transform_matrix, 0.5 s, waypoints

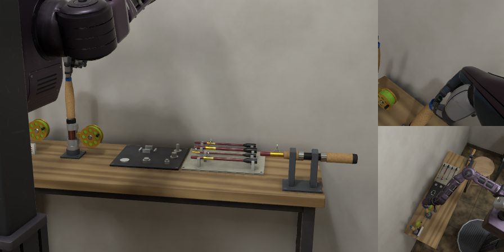R 544 160 241, 5 23 -97, 97 22 10, 0, tips 13 32 103, 13 48 105, 5 38 53, -8 35 48, -18 35 43. Base. Camera -802 -627 537, 91 29 -28, 30 -95 0
matrix: -0.238 0.970 0.048 0.544 0.947 0.220 0.235 0.160 0.217 0.101 -0.971 0.241; gripper: 0.000; thumb: 0.013 0.032 0.103; index: 0.013 0.048 0.105; middle: 0.005 0.038 0.053; ring: -0.008 0.035 0.048; little: -0.018 0.035 0.043
base: 0.000 0.000 0.000

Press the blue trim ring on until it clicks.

matrix: -0.234 0.972 0.036 0.543 0.949 0.221 0.224 0.158 0.210 0.086 -0.974 0.245; gripper: 0.020; thumb: 0.013 0.011 0.104; index: 0.014 0.070 0.106; middle: 0.005 0.037 0.057; ring: -0.008 0.034 0.051; little: -0.018 0.034 0.045
